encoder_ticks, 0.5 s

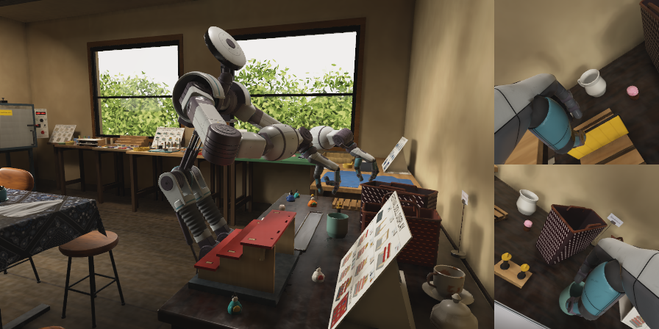R joints 82 50 -76 122 29 -79 72, 664 -136 179, 4 -2 -100, 100 0 4, 19, tips 21 30 153, 23 85 155, 9 54 93. L joints 72 49 -54 98 37 -63 44, 819 279 168, 7 -1 -100, -100 1 -7, 24, tips 21 -36 153, 30 -80 155, 6 -81 154. Torso joints 469. Base. Camera 802 -1536 496, -34 93 -15, 94 34 1
2978,2615,1189,3436,2381,1149,2870,19,21,30,153,23,85,155,9,54,93,2862,2606,1437,3160,2469,1329,2549,24,21,-36,153,30,-80,155,6,-81,154,469,0,0,2048

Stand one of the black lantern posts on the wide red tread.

2958,2464,1151,3330,2300,1139,2912,19,22,31,154,23,85,155,9,54,93,2862,2607,1437,3161,2469,1331,2550,24,21,-36,153,30,-80,155,6,-81,154,469,0,0,2048
